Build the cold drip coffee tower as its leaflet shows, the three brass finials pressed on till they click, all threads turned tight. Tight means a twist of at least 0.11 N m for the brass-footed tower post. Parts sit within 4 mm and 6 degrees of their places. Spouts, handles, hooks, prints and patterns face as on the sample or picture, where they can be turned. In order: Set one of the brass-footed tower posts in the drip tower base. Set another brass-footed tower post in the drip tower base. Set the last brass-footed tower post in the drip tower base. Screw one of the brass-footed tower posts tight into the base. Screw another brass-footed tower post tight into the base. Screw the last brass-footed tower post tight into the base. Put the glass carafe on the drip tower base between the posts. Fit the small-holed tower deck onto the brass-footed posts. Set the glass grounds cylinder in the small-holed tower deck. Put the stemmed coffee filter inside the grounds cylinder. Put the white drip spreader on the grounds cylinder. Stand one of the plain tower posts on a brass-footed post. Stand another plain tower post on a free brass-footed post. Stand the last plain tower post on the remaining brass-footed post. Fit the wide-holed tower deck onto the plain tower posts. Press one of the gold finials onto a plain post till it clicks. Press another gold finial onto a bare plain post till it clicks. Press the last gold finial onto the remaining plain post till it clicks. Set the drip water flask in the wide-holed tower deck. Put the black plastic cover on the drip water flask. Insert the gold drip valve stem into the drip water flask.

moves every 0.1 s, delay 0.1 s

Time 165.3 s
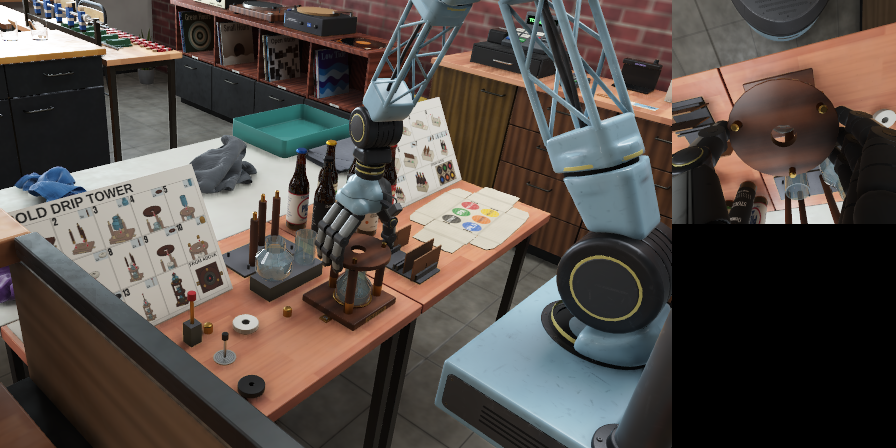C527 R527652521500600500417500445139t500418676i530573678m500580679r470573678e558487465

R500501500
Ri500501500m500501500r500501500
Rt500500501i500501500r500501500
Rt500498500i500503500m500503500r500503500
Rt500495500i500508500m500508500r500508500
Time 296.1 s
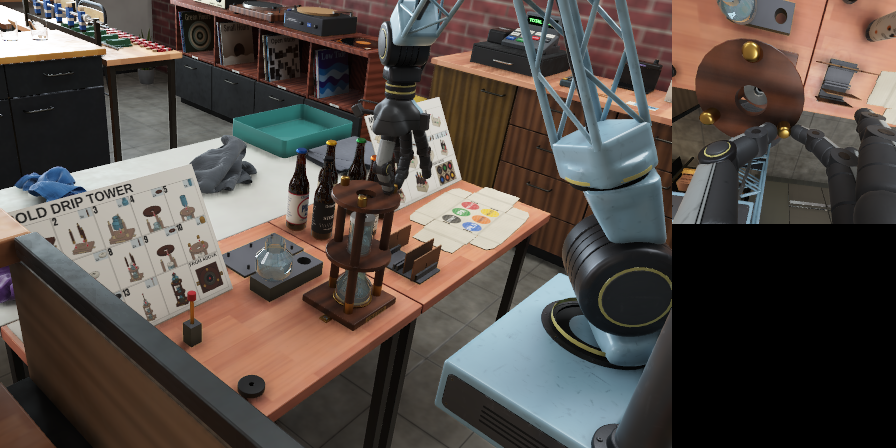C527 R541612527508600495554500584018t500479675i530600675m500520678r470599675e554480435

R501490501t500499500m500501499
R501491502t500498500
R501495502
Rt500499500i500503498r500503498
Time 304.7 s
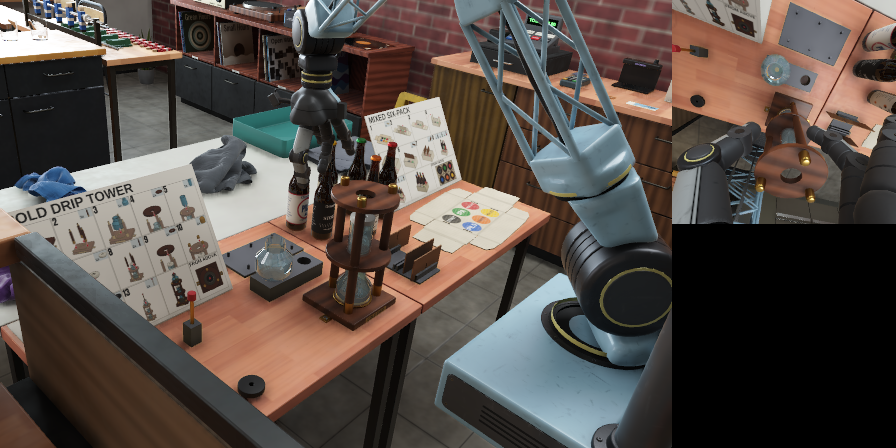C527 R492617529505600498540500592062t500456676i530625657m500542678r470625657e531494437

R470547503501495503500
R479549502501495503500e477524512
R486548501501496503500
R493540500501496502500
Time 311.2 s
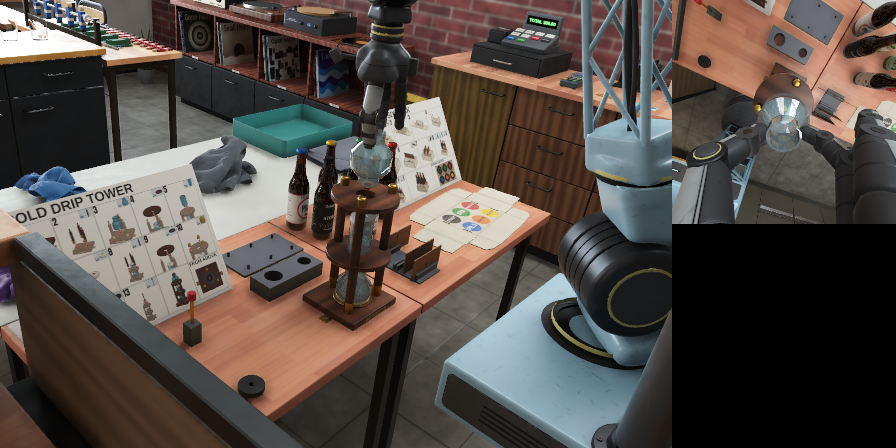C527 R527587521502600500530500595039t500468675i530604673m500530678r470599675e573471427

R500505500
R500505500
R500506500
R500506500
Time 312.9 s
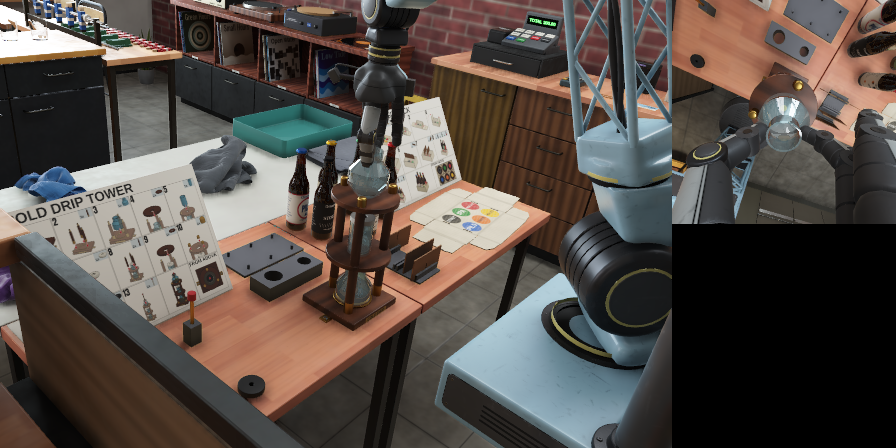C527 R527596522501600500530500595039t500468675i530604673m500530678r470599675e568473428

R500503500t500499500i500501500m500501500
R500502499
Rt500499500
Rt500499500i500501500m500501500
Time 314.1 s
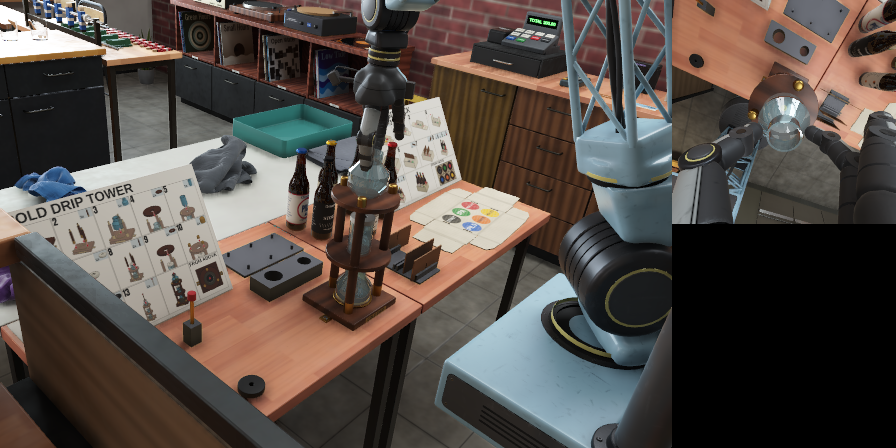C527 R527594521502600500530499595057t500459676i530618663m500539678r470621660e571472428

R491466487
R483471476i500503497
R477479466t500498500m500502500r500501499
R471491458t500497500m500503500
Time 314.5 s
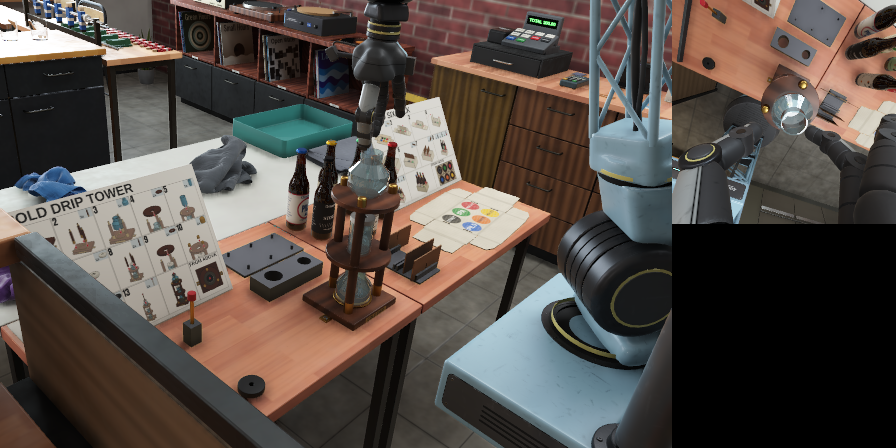C527 R522582514501600501530499595057t500459676i530623659m500539678r470624657e582469424

R469502454i500504497
R469514454499500501500
R470524456i500502498
R472532460e483503489
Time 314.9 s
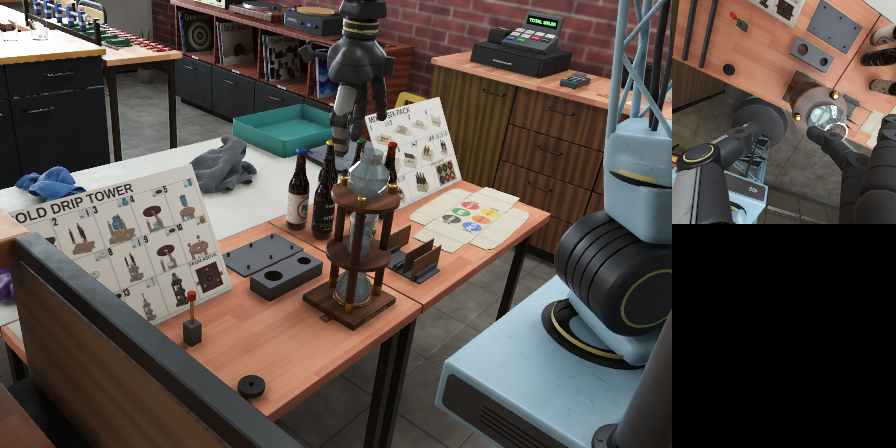C527 R510584496501600500530499595062t500457675i530625657m500541678r470624657e586468422

R474537462
R476540464
R478541467
R479544469
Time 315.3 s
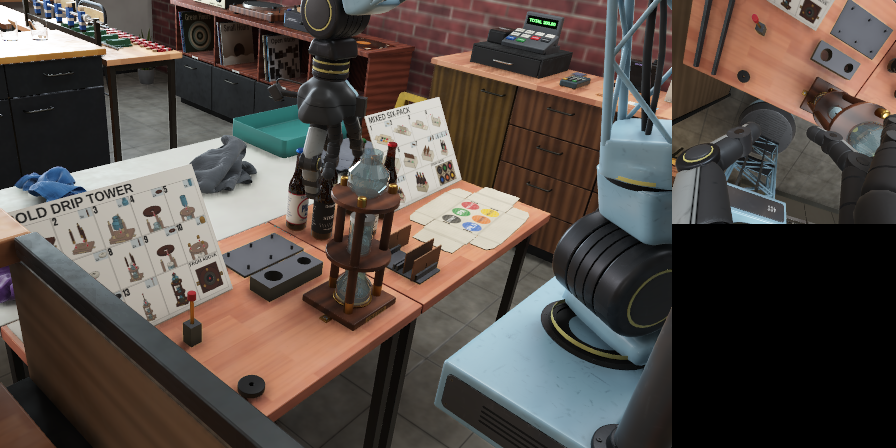C527 R500602478501600500530499595062t500456675i530625657m500542678r470624657e574471416

R478545469
R479546470
R480546471
R481548472e461517487
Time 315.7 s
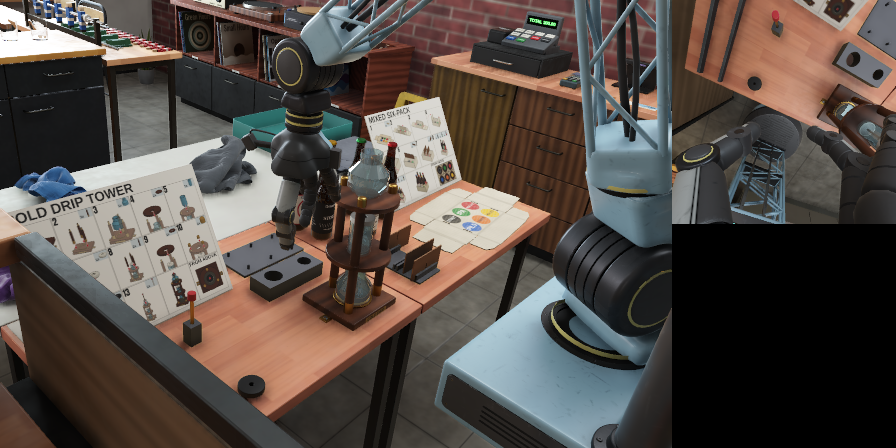C527 R492618467501600500530499595062t500456675i530625657m500542678r470624657e559476411

R482548473e460519487
R483550474e461521490
R484551477e461523494
R486552480e461525498
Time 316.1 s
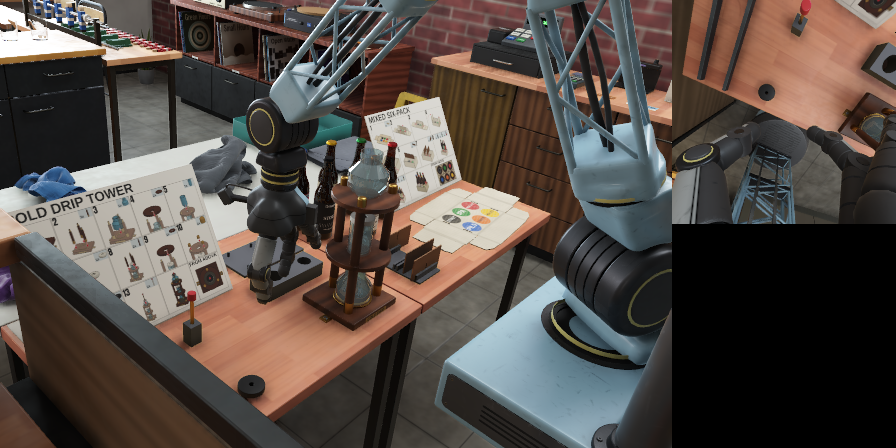C527 R484642454502600500530499595062t500456675i530625657m500542678r470624657e542485405

R487553482e461526501
R490553486e463527505
R493550490e466527509
R496540495e474521511
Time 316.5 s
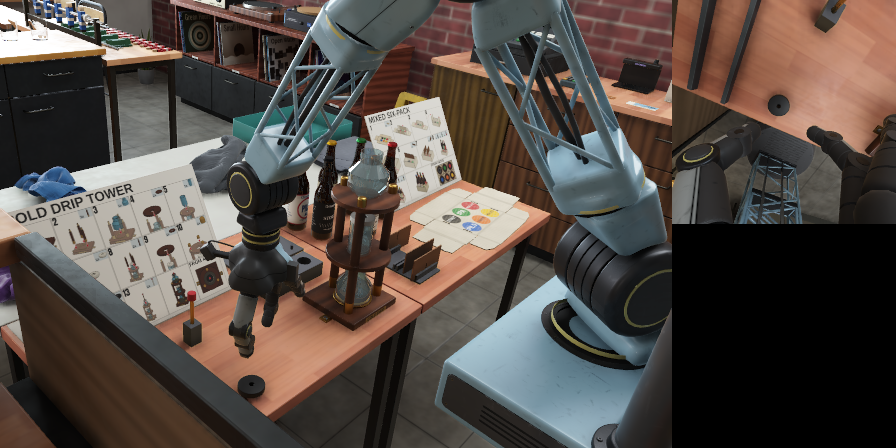C527 R480663448502600500530499595062t500456675i530624657m500542678r470624657e526497405

R498528498e482515511
R500515500e491507508
Re497502505
hold
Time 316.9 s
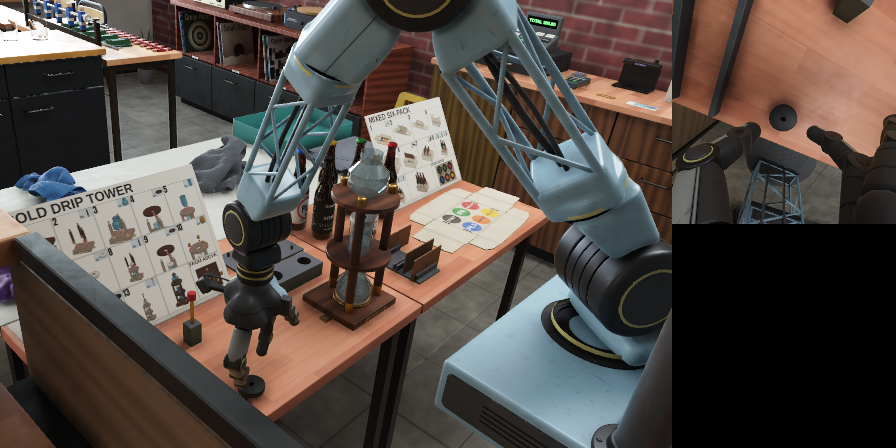C527 R480671447501600500530500595062t500456675i530624657m500542678r470624657e521501408

hold
hold
R500506500
R500513500
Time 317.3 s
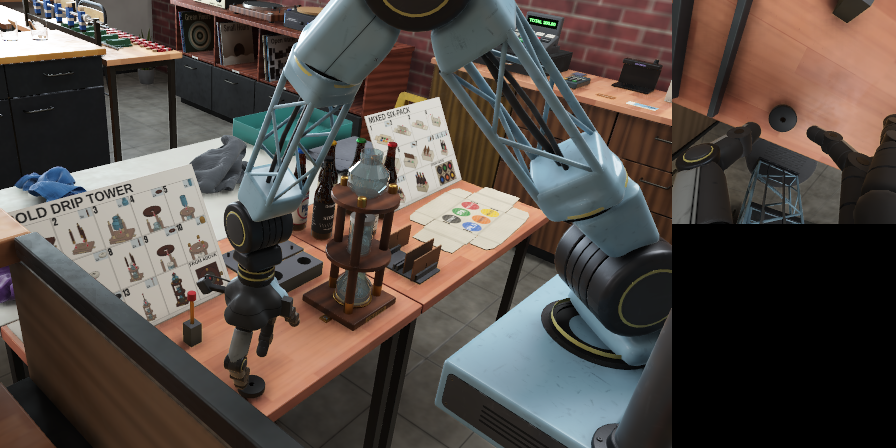C527 R480672447501600500530500595062t500456675i530624657m500542678r470624657e521501409

R500519500499500501500
R500521500t500501500m500499500
R500520500t500505500m500495500
R499517499
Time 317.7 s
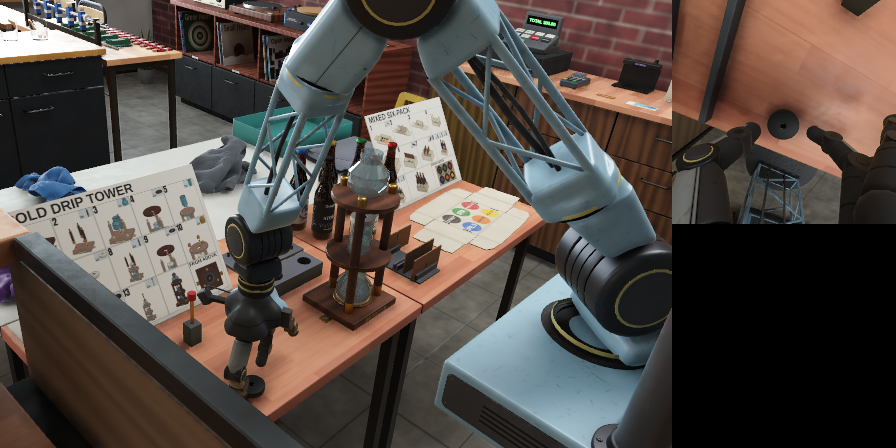C527 R480679447500600499530501595061t500457675i530624657m500541678r470624657e516506413

R500510500t500505500m500495500
Rt500505500m500495500
hold
Rt500505500m500496500
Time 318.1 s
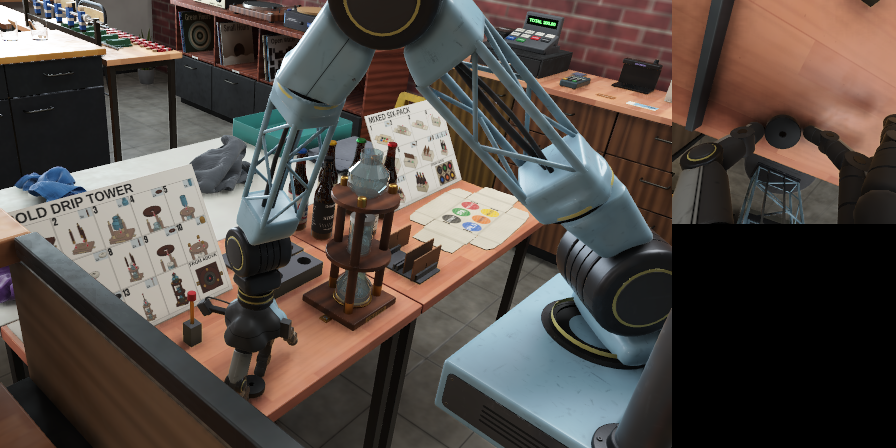C527 R480682447500600499530501595051t500462676i530624657m500536678r470624657e514508414

Rt500504500m500495500
Rt500505500
Rt500502499m500496499r500500501
R500500499t500506498i500495505m500488497r500496504
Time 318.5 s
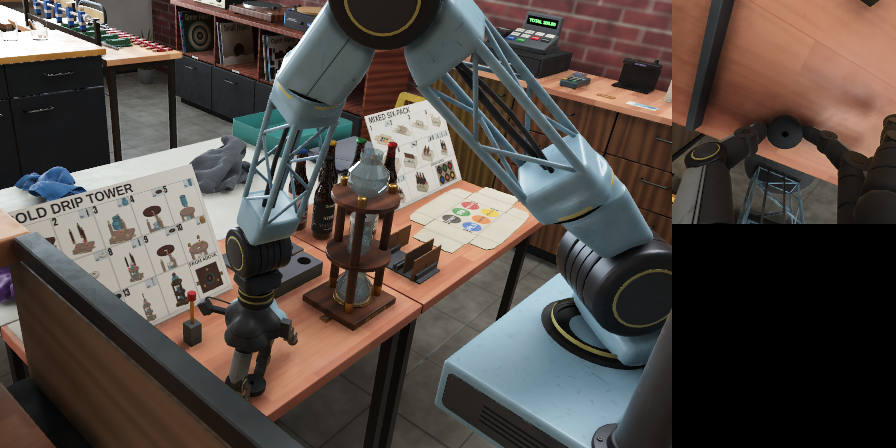C527 R480682447500600500530500595046t500466676i530624657m500535678r470625657e514508414

R500497499t500511497i500493506m500480495r500493506
R500492500t500512497i500493506m500479495r500493506
R500485501t500513497i500492506r500492506
R500482500t500514497i500492506r500492506
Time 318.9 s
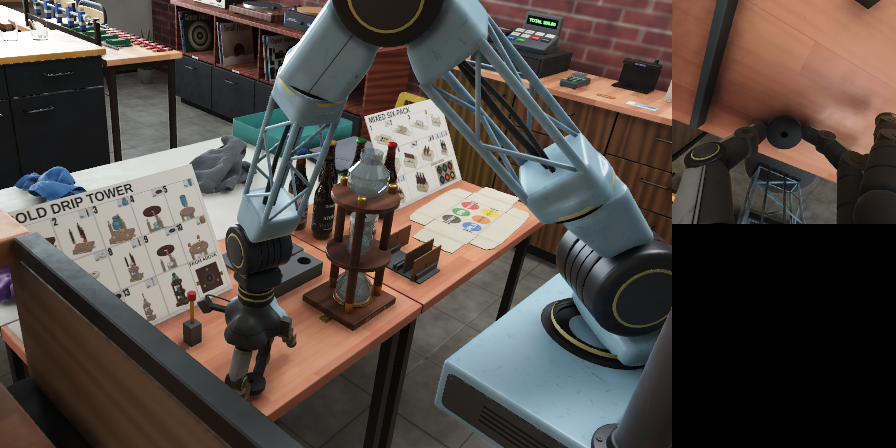C527 R480679447500600499530501595043t500466675i530617664m500532678r470617663e516506413

R500487500i500492506r500492506
Ri500492505m500480494r500492505
Ri500492505r500492505
Rm500479494r500492505
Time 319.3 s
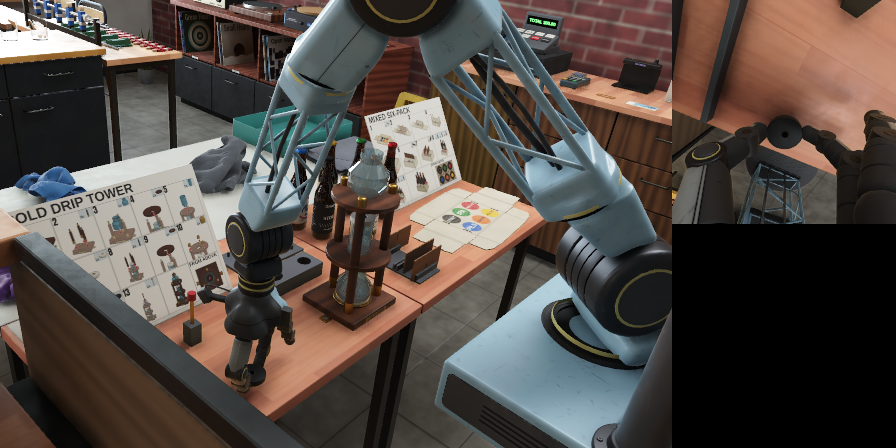C527 R480676447500600499530501595043t500467676i530606671m500533678r470607670e518504412

R501498500i500494503r500492504
R502491502500502500500
R504482506500503500500i500496502r500496502
R508470512500504500500i500496502r500496502e518484491
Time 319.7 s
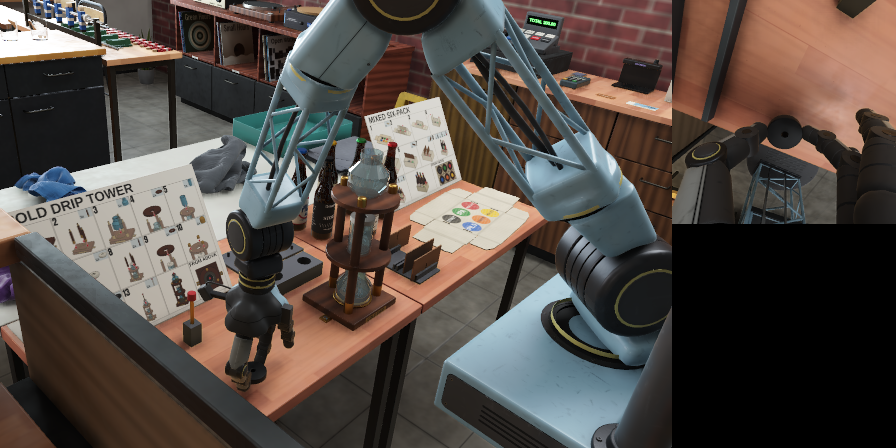C527 R481671449500600499533501595043t500466676i530600674m500533678r470599675e520501411

R512462517500505500500e525479491
R515455520500505499500e530475493
R515452522500505499500i500497501r500498501
R515451523500505499500
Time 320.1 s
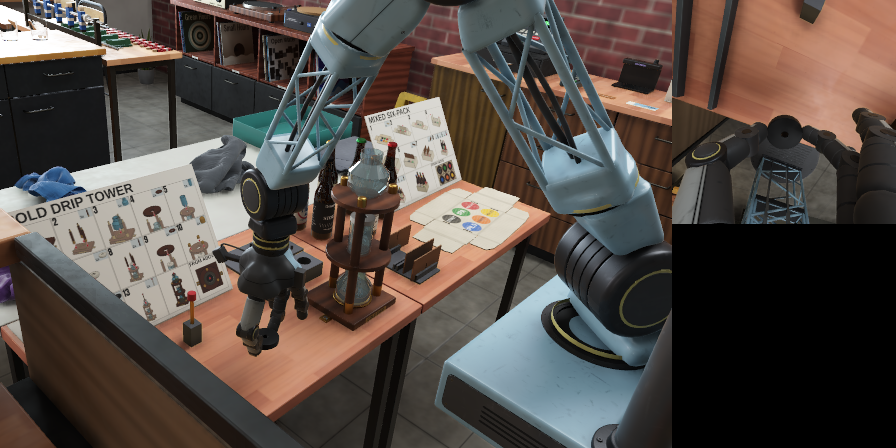C527 R486653457500600499540501592043t500466676i530596676m500533678r470595676e533491409

R516451522500506499500
R516451522500505499500
R515451523501505499500
R515451523501505499500
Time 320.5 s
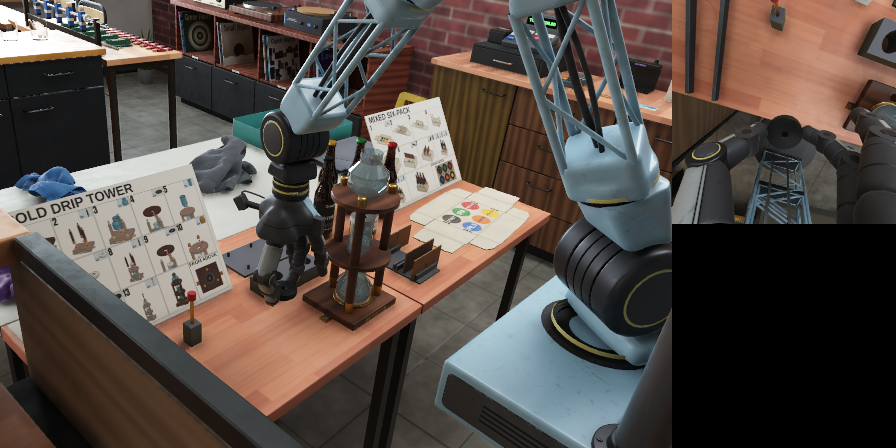C527 R492635465500600499545501589043t500466676i530595676m500533678r470595677e548482410

R515451523500505499500
R515450523500505499500
R515450524500506499500
R515451523500506499500e535487505
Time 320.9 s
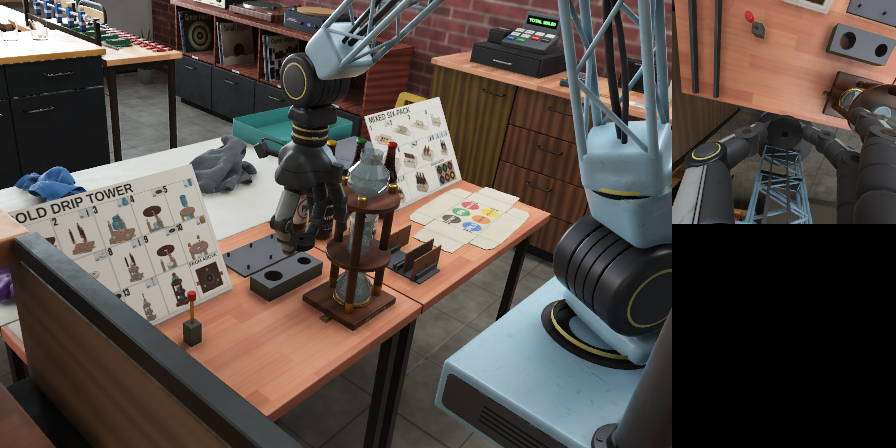C527 R498612476500600499553501585043t500466676i530595676m500533678r470595677e564474413

R516452523500505499500e534489506
R517452525500505499500e533490508
R518453528500505500500e532491510
R519456530500505500500
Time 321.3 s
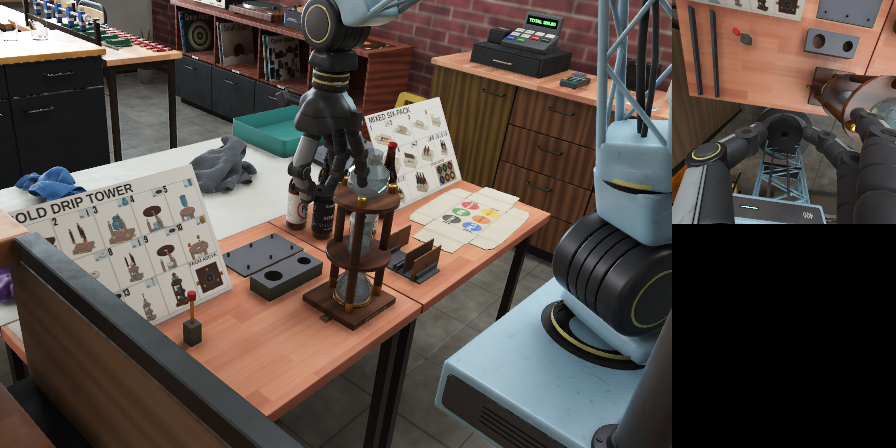C527 R504595485500600499559501581043t500466676i530595676m500533678r470595677e579470417

R521460532500505499500
R524465535500505499500
R526471539500505499500
R529482543501505499500
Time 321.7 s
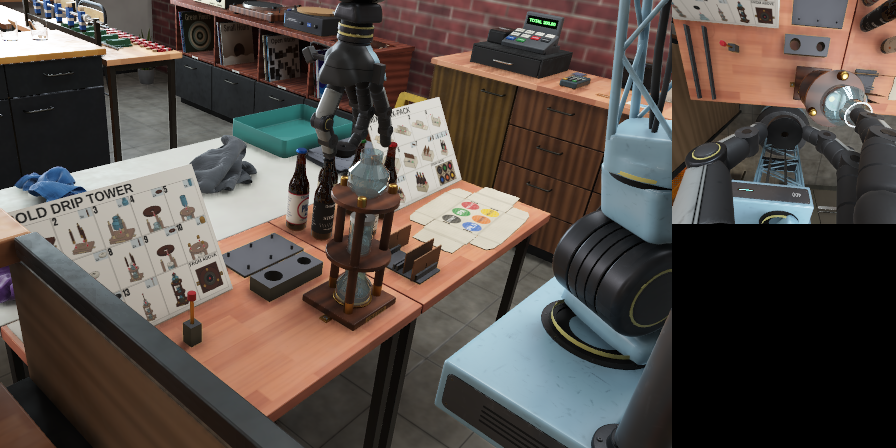C527 R513580500500600499565501576043t500466676i530595676m500533678r470595677e586468421

R529492544501506499500
R528501542500506499500
R525506538500505499500e472507505
R518511527501505500500e475507505
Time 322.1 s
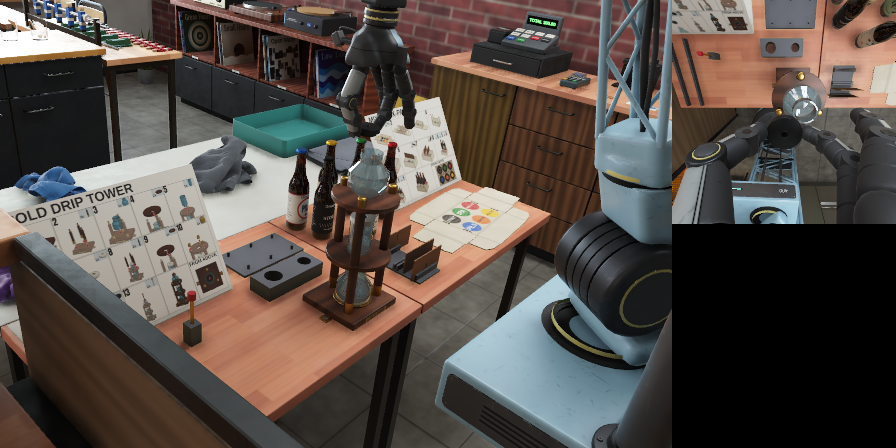C527 R524579517501600499570501571043t500467676i530595676m500533678r470595677e578470424

R511513516501505500500e481505504
R505509507
hold
R500500500
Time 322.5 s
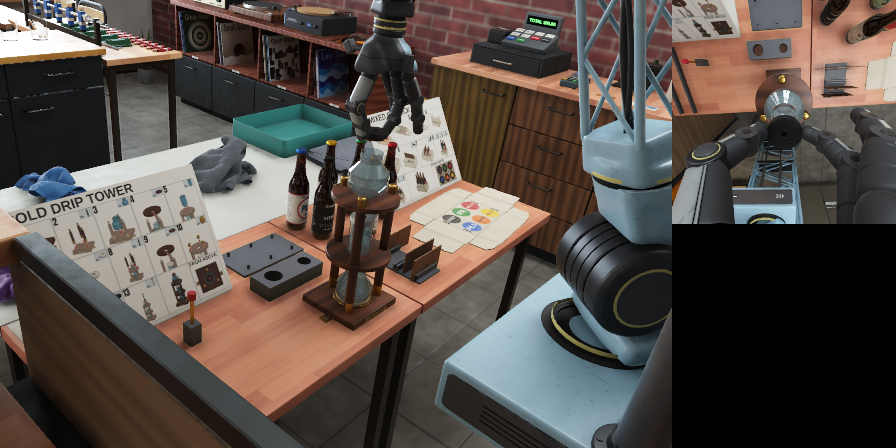C527 R527583522500600499574500568043t500467676i530595676m500533678r470595677e572472425

hold
R500501500501500501500
R500505500505500504500
R500510500508500507500
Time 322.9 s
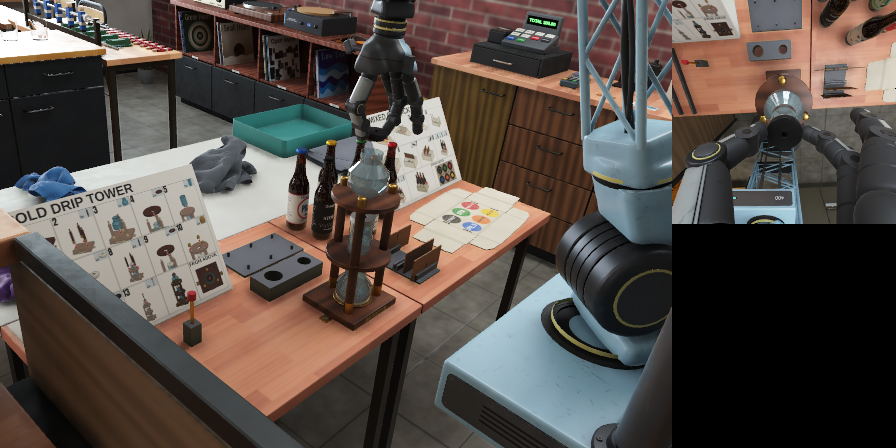C527 R527584522498600502573500568043t500467676i530595676m500533678r470595677e575471424

R501513499508500507500
R500513500505501505500
R499511500
R500507500501500500500
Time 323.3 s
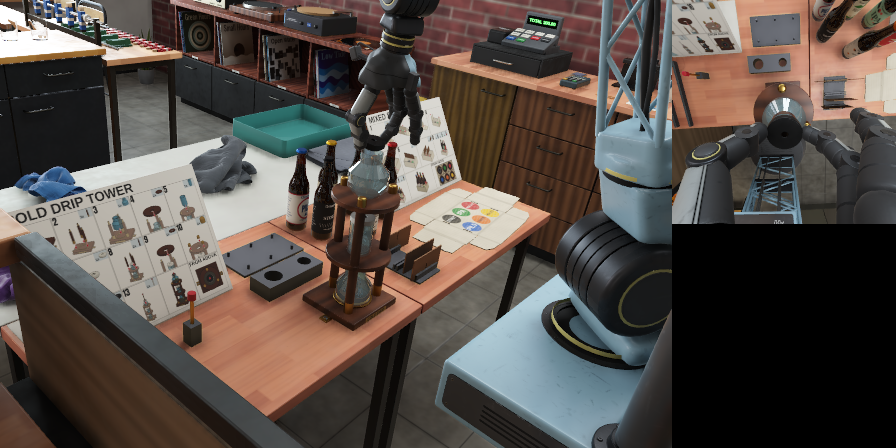C527 R527590522491599509574500567043t500467676i530595676m500533678r470595677e582469424

R500504500
R500503500
R501503499
R502502499498500499500
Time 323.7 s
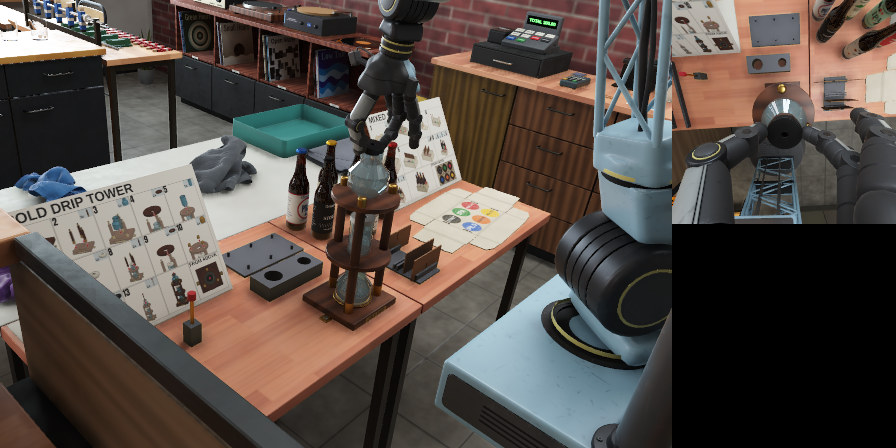C527 R527591522491599510574500568043t500467676i530595676m500533678r470595677e581469424

R501501499496500497500
R500502500495500496500
R498502501495500495500
R499501501495500495500t500510498m500484496
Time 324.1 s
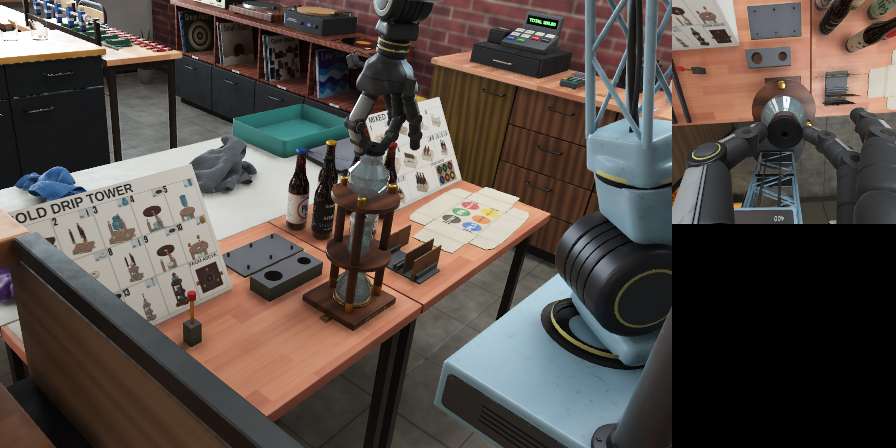C527 R527591521496600504574500568043t500466676i530595676m500533678r470595677e573471425

R499501502496500496500t500503499m500495499
R499502501497500498500t500499500m500501500
hold
Rt500499500
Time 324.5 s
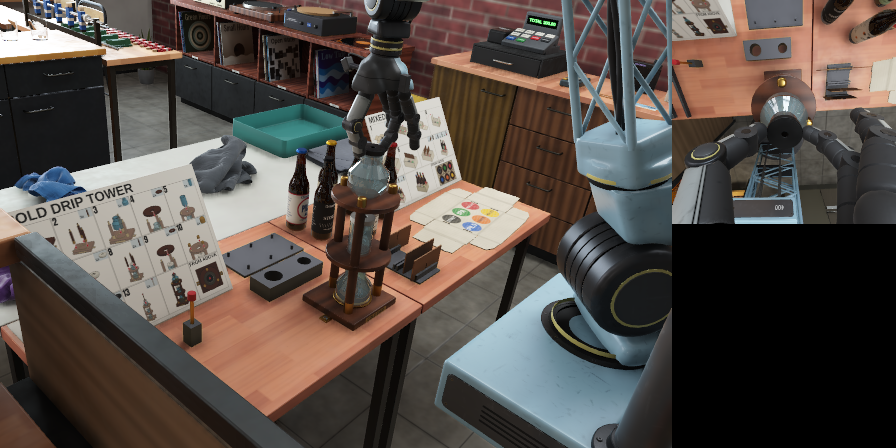C527 R527592522500600500574500568047t500465676i530595676m500535678r470595677e567473426

Rt500499500m500501500
Rt500497500m500502500
Rt500493500i500510495m500506500r500510495
Ri500519490m500505500r500517491
Rt500496500i500520488m500503500r500517490
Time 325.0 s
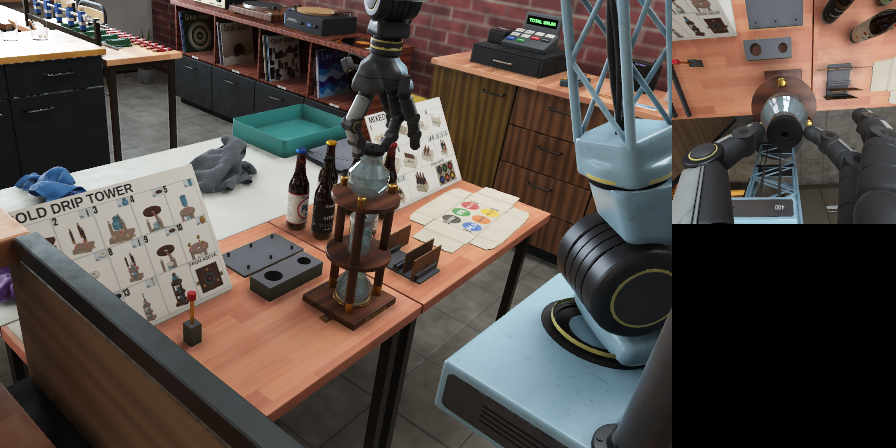C527 R527592522500600500574500568056t500460676i530605672m500539678r470604672e567473426

R500498500i500515490r500514490
R500490500500499500500i500510491r500511492
R497482499500497500500i500510491r500511491
R488480494500493500500i500508493
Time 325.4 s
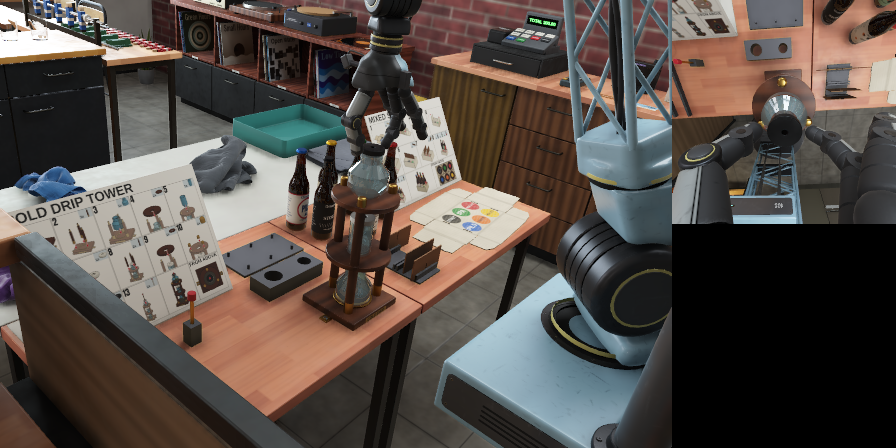C527 R526588522500600500572500569058t500459676i530618663m500540678r470621660e570472425

R477483488500490500500i500508493r500504497
R464488481499489500500i500505496r500505496
R456493476499489500500t500501500i500503497m500498500r500504496e487504491
R450502475500489500500t500505500m500495500
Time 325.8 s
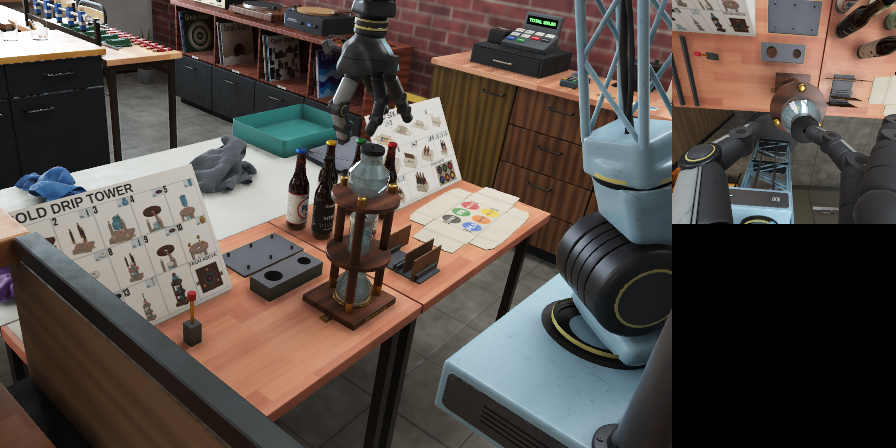C527 R513583514500600499561500579058t500459676i530624658m500540678r470624658e570472423

R449510474500489500500t500508500m500491500
R452518475500489500500t500511500m500489500
R454525477500488501500t500504500i500499501m500494499r500503497
R456530478500488501500t500513497i500494505m500481494r500500499
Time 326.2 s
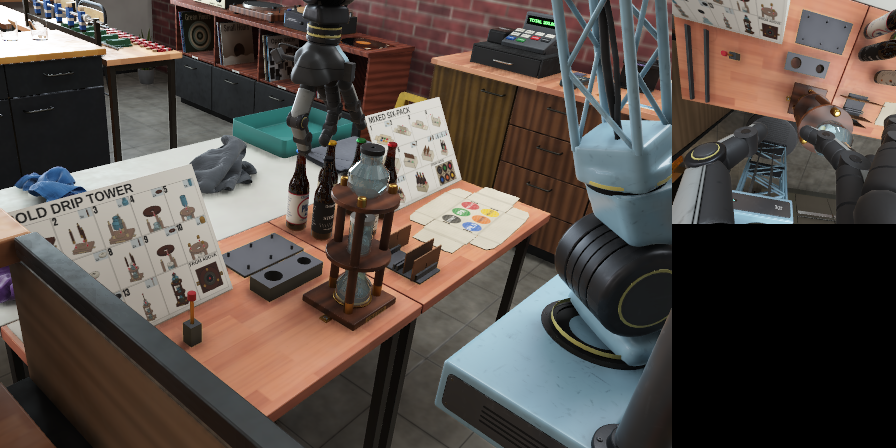C527 R491591502501600500545500589038t500467676i530624657m500529678r470620661e559476419

R458534479499489501500t500501500i500500501m500498500r500504496
R461537480499489501500t500503500m500497500r500505496
R462539480500489501500t500498501i500503497m500506503
R464540481500489501500e467519496
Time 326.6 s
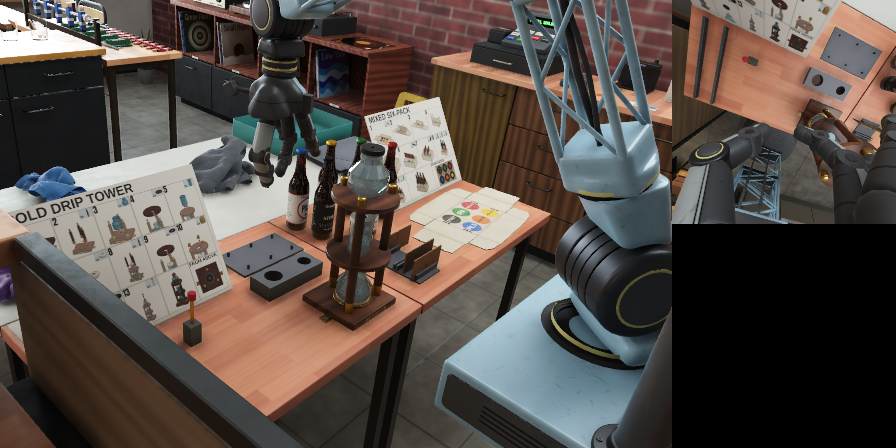C527 R477604494501600499533500595030t500471675i530624658m500524677r470623659e546483418

R464541482500489501500m500503501r500502498
R464543483500489501500
R466543483500489501500
R467543483500489501500
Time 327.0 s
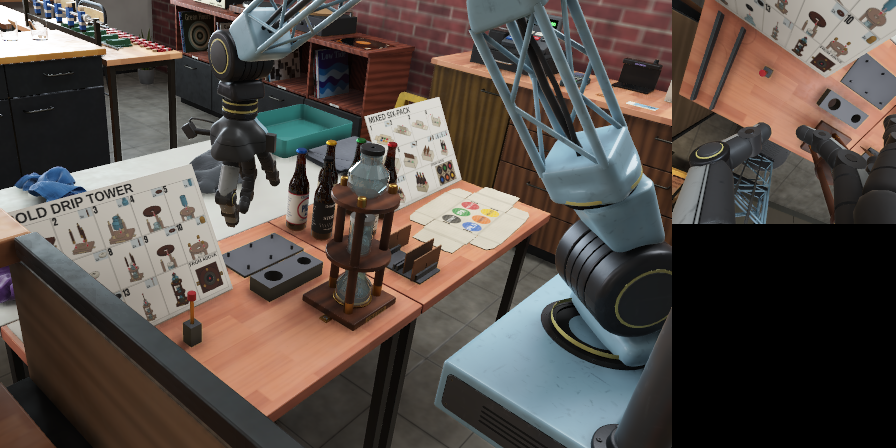C527 R463622486502600499517501599033t500471675i530624657m500527678r470624657e531492417

R466543483500489501500
R469543484500489501500
R473540487501489502500
R481533490501489502500
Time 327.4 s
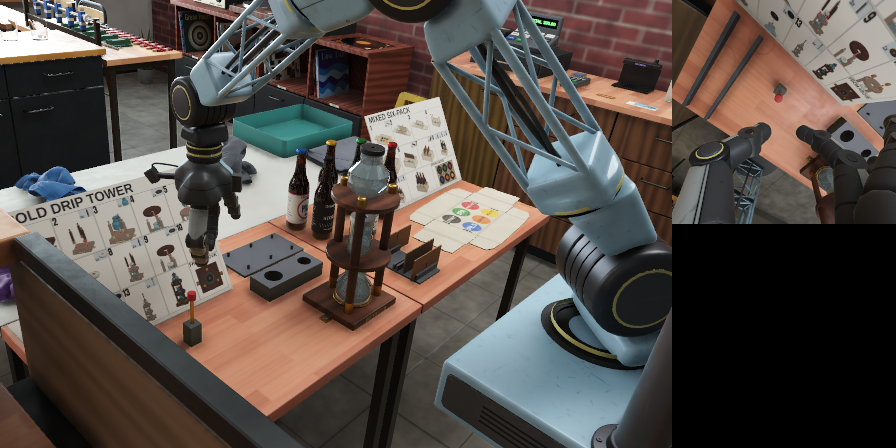C527 R449641478501600500499500600033t500470675i530624657m500527678r470624657e520502417

R488524494500490501500
R495513498500494501500
hold
hold
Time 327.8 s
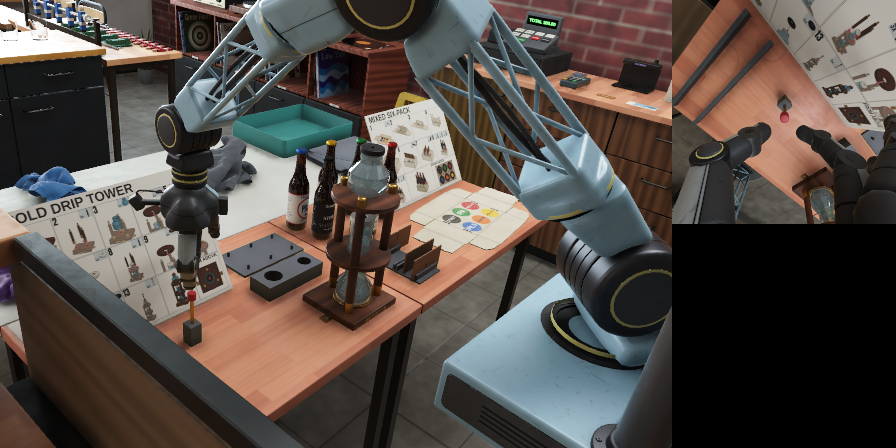C527 R447646477500600500491500600033t500470675i530624657m500527678r470624657e516505419

R500500501500500500500
hold
R500500500
R501500500
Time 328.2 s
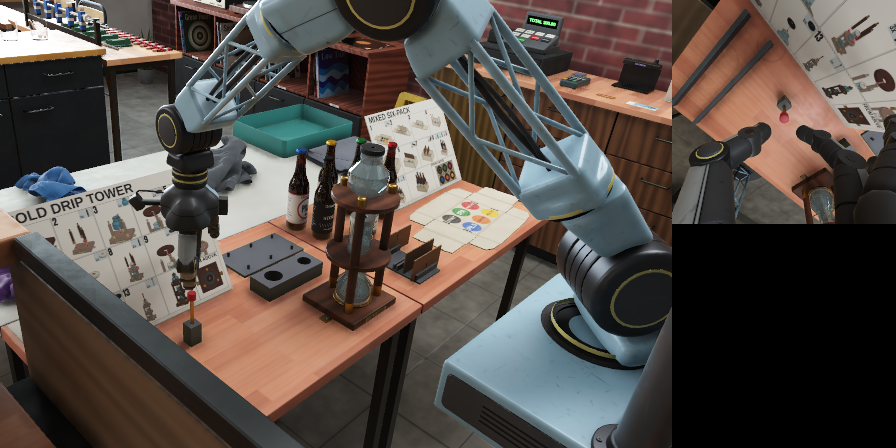C527 R447646477501600500491500600033t500470675i530624657m500527678r470624657e516506419

R500506500
R499513501e493507500
R498518501e490510501
R498520501t500501500m500498500e490511503
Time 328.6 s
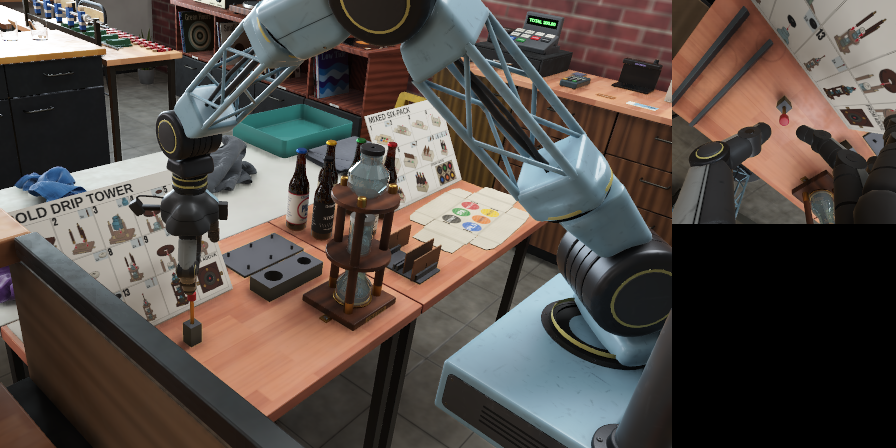C527 R446650478501600500491500600033t500470675i530624657m500527678r470624657e514508419

R500519501t500504500m500495500e492510504
R501516501e494508503
R500509500t500504500m500495500e497504502
Rt500504500m500495500e499501501
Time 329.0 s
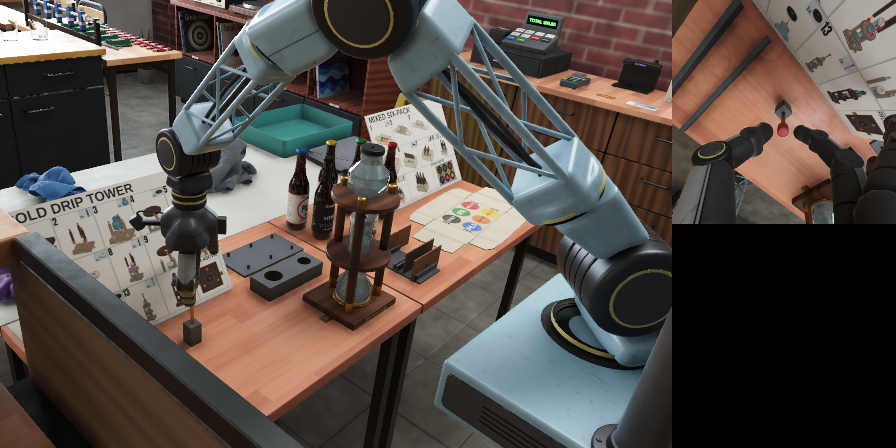C527 R446657478501600500491500600024t500474675i530624657m500521678r470624657e511511420

Rt500504500m500495500
Rt500504500m500495500
Rt500504500m500495500
Rt500504500m500495500
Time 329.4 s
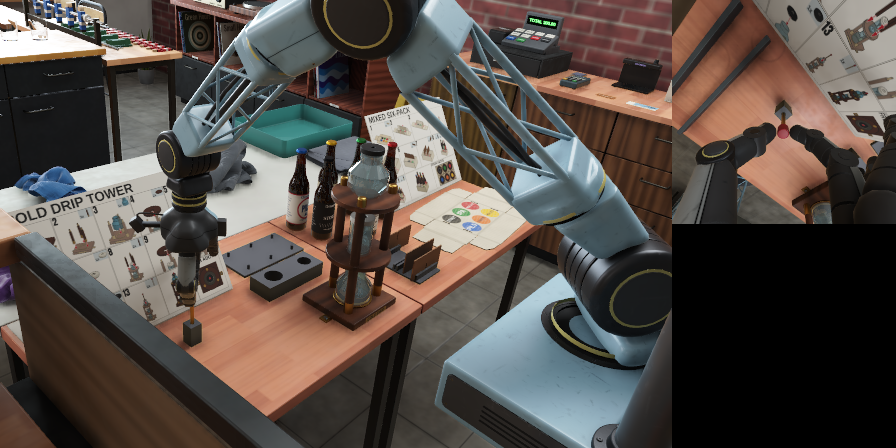C527 R446657478501600500491500600014t500479675i530624657m500516678r470624657e511511420

Rt500504501m500495500
Rt500503499i500499502m500493497r500499501
Rt500508497i500496504m500486494r500493505
R500499500t500512494i500493506m500480490r500493506
R500494500i500493506r500492506
R501487500t500513495i500492506m500480491r500492506
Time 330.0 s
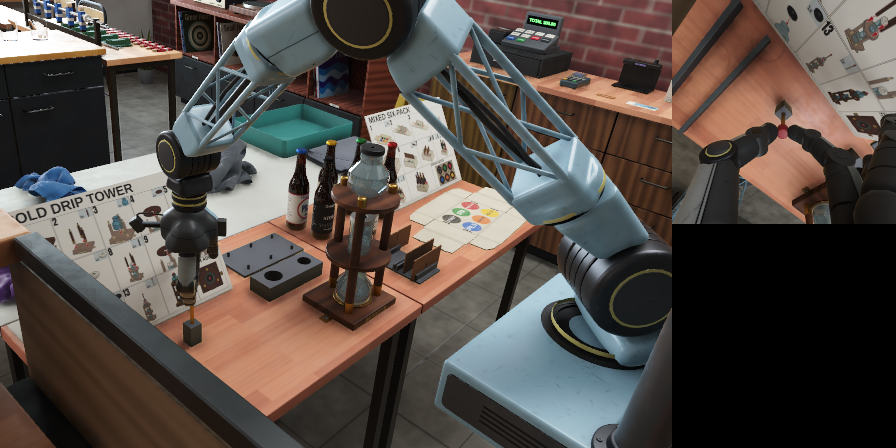C527 R446656478501600500491500600010t500480675i530619662m500514678r470618663e511511420

R501478500i500492506r500492506
R500469500i500492506r500492505
R500458500i500492505r500492505
R500450500i500492505r500492505e520479492
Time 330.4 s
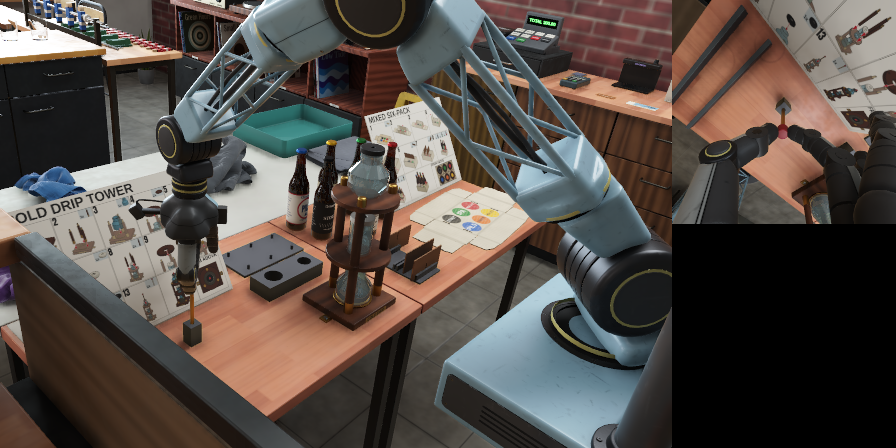C527 R446644478500600500491500600010t500481675i530609669m500514678r470607670e517505419

R500447500i500492505r500492505e521480492
R500449500i500492504r500492504e520482493
R500458500e516485495
R501468500r500496502e512489497
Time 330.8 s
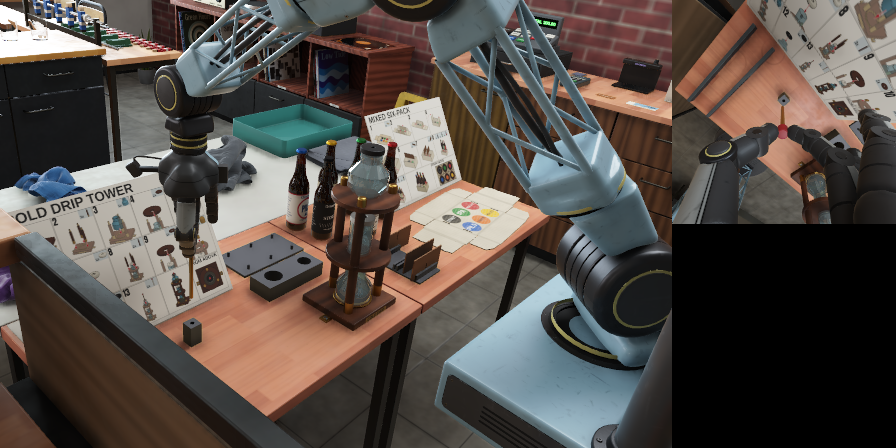C527 R446626478500600500491500600010t500481675i530600674m500514678r470599674e525497416

R500483500i500496502r500496501e506495499
R500494501e502499500
Re499500500
hold
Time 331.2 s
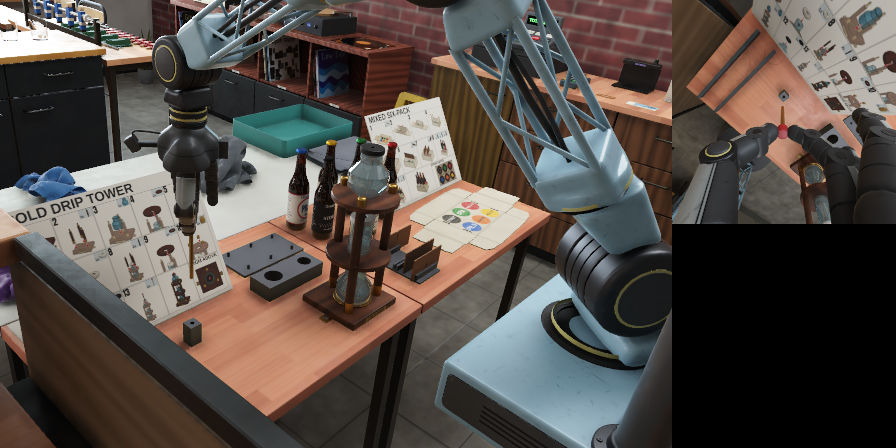C527 R446619478501600500491500600010t500481675i530596676m500514678r470594676e527496416

R500498500
R501491500
R503481501
R509470505
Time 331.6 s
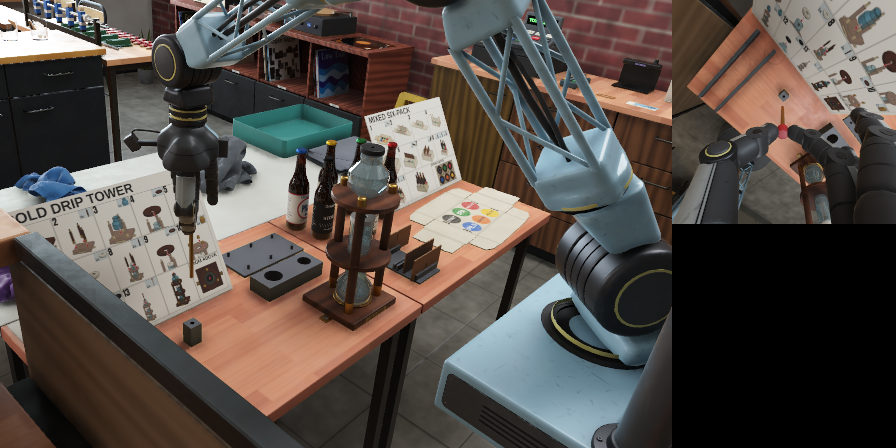C527 R446617478501600500491500600010t500481675i530595676m500514678r470594676e529494416

R517463509
R526461513
R532462516
R537464519
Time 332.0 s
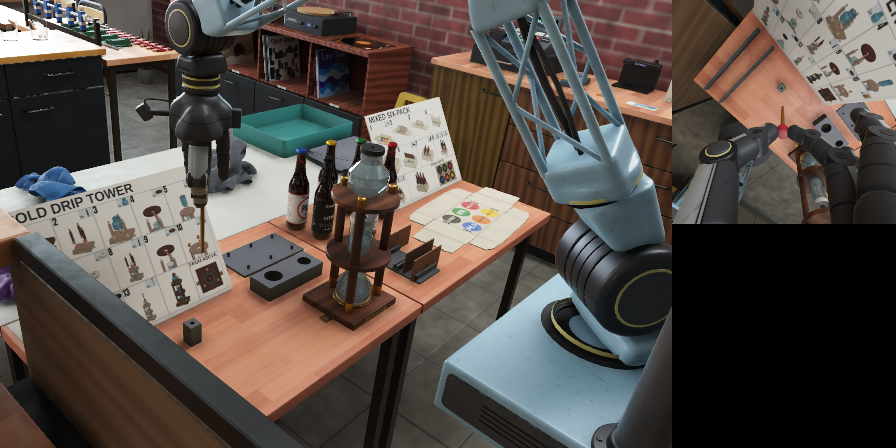C527 R454602482500600500491500600010t500481675i530595676m500514678r470594676e540486417

R538466520500500500500
R541469520e532483503
R541471521
R541472521
